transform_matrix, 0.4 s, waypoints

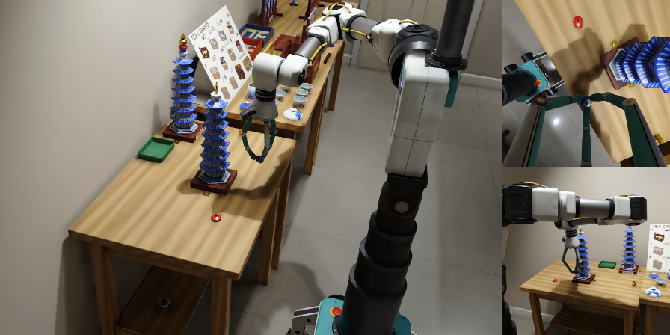R 414 -185 124, 1 0 -100, 49 -87 0, 17, tips 0 -14 199, 13 8 200, -14 8 199. Base. Camera 152 1132 979, 18 -81 -55, -97 -25 6
matrix: 0.869 0.495 0.007 0.414 0.495 -0.869 0.002 -0.185 0.008 0.002 -1.000 0.124; gripper: 0.017; thumb: 0.000 -0.014 0.199; index: 0.013 0.008 0.200; middle: -0.014 0.008 0.199
base: 0.000 0.000 0.000

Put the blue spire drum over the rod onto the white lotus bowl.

matrix: 0.877 0.480 -0.001 0.451 0.480 -0.877 0.002 -0.184 0.000 -0.003 -1.000 0.285; gripper: 0.003; thumb: 0.000 -0.007 0.197; index: 0.004 0.003 0.196; middle: -0.003 0.002 0.196
